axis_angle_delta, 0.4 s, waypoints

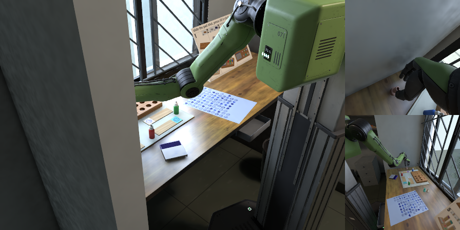R 601 -391 815, 0 0 -100, 79 -61 -1, 36, tips 15 22 125, 23 72 126, 6 72 125, -10 40 66. Base. Camera 695 594 1552, -34 -75 -57, -91 42 -2

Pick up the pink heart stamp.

position: -0.6 0.1 -3.2; rotation: -0.11 -0.09 0.99 1.8; gripper: 3.6; thumb: 0.0 0.0 0.0; index: 0.0 0.0 0.0; middle: 0.0 0.0 0.0; ring: 0.0 0.0 0.0
base: 0.0 0.0 0.0
